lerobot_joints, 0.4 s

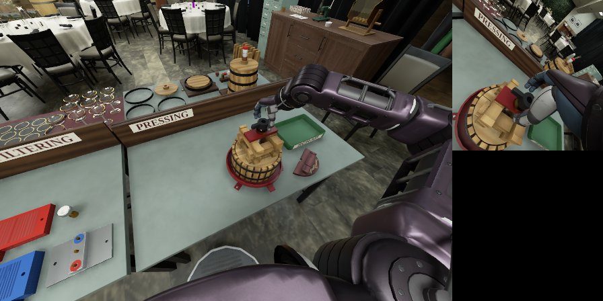R joints 92 72 -85 120 70 -67 42, 479 -244 1100, 0 0 -100, 98 18 0, 56, tips 12 5 104, 20 74 105, 5 74 105, -8 35 55, -18 32 49. Torso joints 732. Base. Head -14 52. Camera 123 -22 1447, 60 -15 -78, -25 -97 0
{"j1.pos": 91.8, "j2.pos": 71.9, "j3.pos": -84.6, "j4.pos": 120.3, "j5.pos": 70.0, "j6.pos": -67.1, "j7.pos": 42.2, "grip.pos": 70, "thumb_x.pos": 12.3, "thumb_y.pos": 4.9, "thumb_z.pos": 104.1, "index_x.pos": 20.1, "index_y.pos": 73.7, "index_z.pos": 105.1, "middle_x.pos": 5.5, "middle_y.pos": 73.9, "middle_z.pos": 105.3, "ring_x.pos": -8.3, "ring_y.pos": 34.5, "ring_z.pos": 54.7, "little_x.pos": -17.9, "little_y.pos": 32.2, "little_z.pos": 49.3, "t1.pos": 731.9, "forward.pos": 0.0, "left.pos": 0.0, "turn_left.pos": 0.0, "pan.pos": -14.4, "tilt.pos": 51.6}

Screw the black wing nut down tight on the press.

{"j1.pos": 91.9, "j2.pos": 71.9, "j3.pos": -84.5, "j4.pos": 120.5, "j5.pos": 70.3, "j6.pos": -67.4, "j7.pos": 42.3, "grip.pos": 69, "thumb_x.pos": 12.4, "thumb_y.pos": 5.2, "thumb_z.pos": 104.1, "index_x.pos": 20.3, "index_y.pos": 74.4, "index_z.pos": 105.4, "middle_x.pos": 5.5, "middle_y.pos": 73.8, "middle_z.pos": 105.3, "ring_x.pos": -8.3, "ring_y.pos": 33.5, "ring_z.pos": 55.4, "little_x.pos": -17.8, "little_y.pos": 33.0, "little_z.pos": 50.0, "t1.pos": 731.9, "forward.pos": 0.0, "left.pos": 0.0, "turn_left.pos": 0.0, "pan.pos": -14.4, "tilt.pos": 51.6}
